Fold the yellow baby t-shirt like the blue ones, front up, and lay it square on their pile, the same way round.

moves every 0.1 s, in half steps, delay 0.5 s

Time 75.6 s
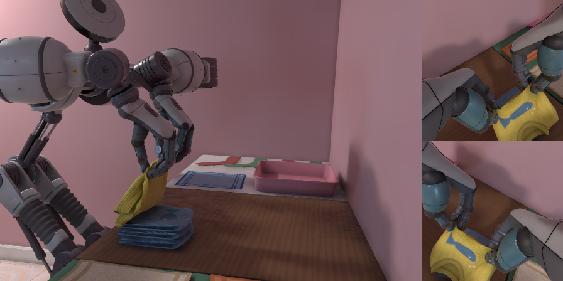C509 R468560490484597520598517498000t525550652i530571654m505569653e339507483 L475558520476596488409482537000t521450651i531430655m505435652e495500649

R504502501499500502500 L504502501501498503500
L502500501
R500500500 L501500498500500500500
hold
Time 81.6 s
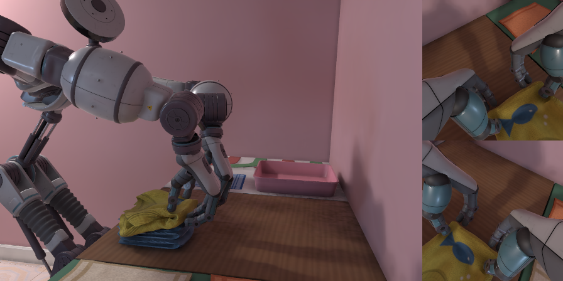C509 R488584487453584526587549500030t521533653i530584655m506584654e385490484 L496584516447584495420452534030t521467653i530417654m506417654e492522644

hold
R503500499t500499500i500501500m500501500 Lt500502500i500498500m500498500
Rt500498500i500502500m500502500 L502500501
hold
R500498500
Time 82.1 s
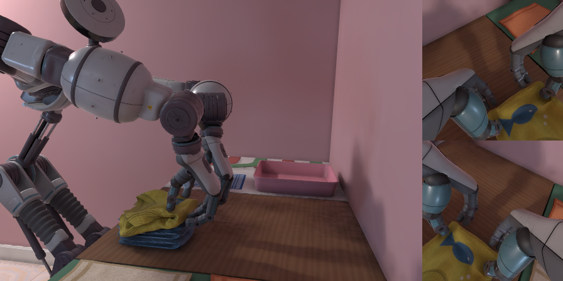C509 R488584487453584526587549500034t521531653i530585655m506585654e385490484 L496584516447584495420452534034t521469653i530415654m506414654e492521644

hold
hold
hold
L503498499
R503498499 L503496499
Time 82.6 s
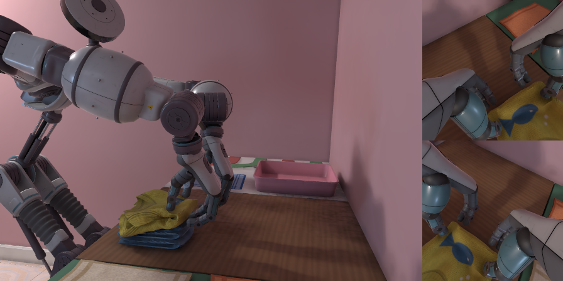C509 R488584487453584526587549500038t521529653i530587655m506587654e385490484 L496584516447584495420451534038t521471653i530413654m506413654e492521644

R507494498 L504492499
R509490499 L509490499
R511486499 L511486497
R511484497 L513484498
R512480495 L513482500
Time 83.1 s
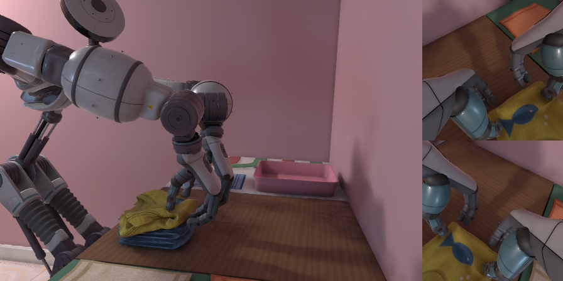C509 R488584487453584526587549500038t521529653i530587655m506587654e385490484 L496583516447584495420452534038t521471653i530413654m506413654e492521644

R512480495 L513480500
R509478497 L509478499
R507478498 L506476500
R503476497499500497500 L506476502
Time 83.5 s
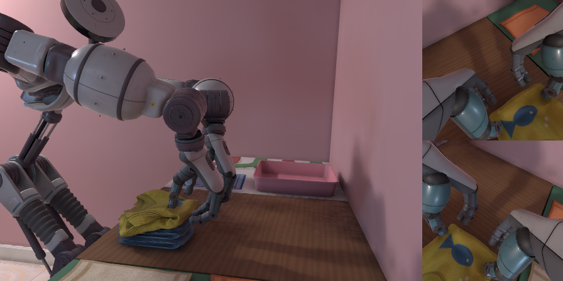C509 R490581486453584526587549500038t521529653i530587655m506587654e387489485 L498581515447584495420451534038t521471653i530413654m506413654e492520643

R503474497499500496500 L503476503499498497500
R501474496500500494500 L501476503497498495500e508478509
R501474498498500493500 L501474503498500493500
R499474496498500493500 L501474504499500491500
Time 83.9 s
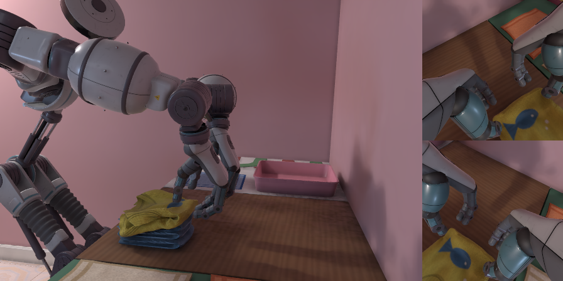C509 R492577485453584526587549500038t521529653i530587655m506587654e388487485 L500577515447584495420451534038t521471653i530413654m506413654e492518643

R499474496499500491500 L501476504499500489500
R499476496499500489500 L499478504499500489500
R499478497497500489500t500499500i500501500m500501500 L499480504499500491500t501501500i500499500m500499500
R499480496497500489500 L499480504497500491500
